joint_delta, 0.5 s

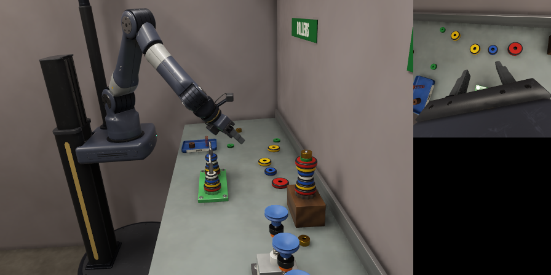R joints 43 42 86 53 49 75, 531 -251 158, 57 29 -77, 46 -89 0, 61. Torso joints 520. Base. Camera 487 -1329 580, -5 93 -36, 100 2 -9

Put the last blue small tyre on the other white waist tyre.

R433655310481511547500 B500500500
